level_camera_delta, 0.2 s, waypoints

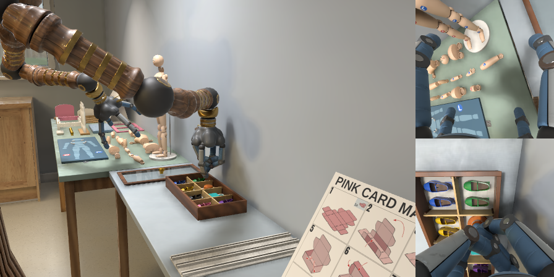R 2 431 1421, 0 100 0, 92 0 -39, 0, tips 0 35 114, -10 -1 160, -2 -8 139, -20 0 179. L -385 320 1734, 38 78 49, 70 10 -70, 195, tips 0 110 179, 110 0 179, 0 -110 179, -110 0 179. Base. Camera 500, 0 21 98, 100 0 0

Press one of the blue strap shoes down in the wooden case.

R496500500500498500500t500499507i489501487m502492489r501500500 L500500500500500500500 B500500500
